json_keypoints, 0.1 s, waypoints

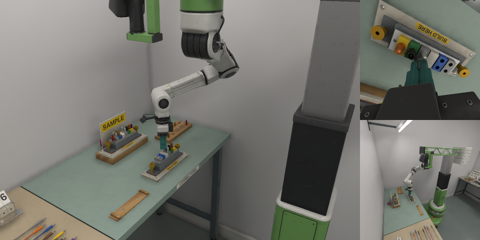R 554 -75 896, 0 0 -100, -59 81 0, 6. Base. Camera -170 939 1614, 48 -77 -43, -85 -53 -1
{"arm": {"points": [554.2, -75.5, 1016.2, 561.9, -85.7, 896.2, 546.5, -64.7, 896.2]}, "base": [0.0, 0.0, 0.000]}

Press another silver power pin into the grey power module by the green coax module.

{"arm": {"points": [554.3, -75.7, 1010.8, 560.3, -83.4, 890.8, 548.3, -67.1, 890.8]}, "base": [0.1, 0.0, 0.000]}
